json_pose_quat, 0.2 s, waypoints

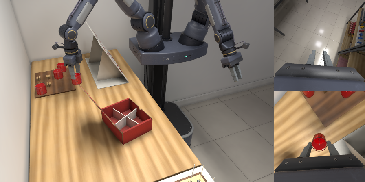R 207 -625 137, 0 0 -100, -88 48 0, 53. L 520 145 150, 54 21 -82, 35 -94 0, 26. Base. Camera 1248 -635 726, -77 26 -58, 32 95 0
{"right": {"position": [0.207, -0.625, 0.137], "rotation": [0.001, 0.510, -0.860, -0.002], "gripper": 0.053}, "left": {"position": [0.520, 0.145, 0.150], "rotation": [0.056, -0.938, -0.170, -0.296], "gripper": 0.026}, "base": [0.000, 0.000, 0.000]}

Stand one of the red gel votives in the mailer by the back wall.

{"right": {"position": [0.249, -0.591, 0.140], "rotation": [-0.001, 0.510, -0.860, -0.002], "gripper": 0.040}, "left": {"rotation": [0.056, -0.938, -0.171, -0.296]}}
